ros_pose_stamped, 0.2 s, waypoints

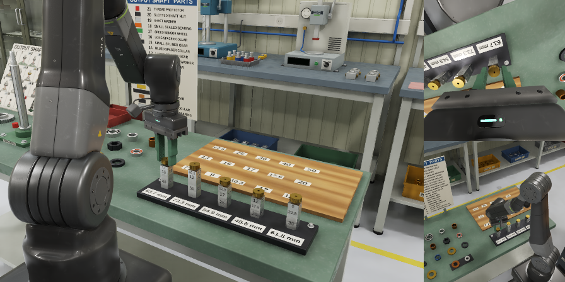R 419 73 85, 0 0 -100, 21 98 0, 32. Base. Camera -263 -441 468, 81 45 -37, 50 -87 2
pose: {position: {x: 0.4189, y: 0.0727, z: 0.0849}, orientation: {x: -0.107, y: -0.994, z: 0.001, w: 0.000}}
gripper: {position: 0.0324}
base: {forward: 0.0000, left: 0.0000, turn_left: 0.000}

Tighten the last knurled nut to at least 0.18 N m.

pose: {position: {x: 0.4188, y: 0.0728, z: 0.0851}, orientation: {x: -0.085, y: -0.996, z: 0.001, w: 0.001}}
gripper: {position: 0.0004}
base: {forward: 0.0000, left: 0.0001, turn_left: 0.000}
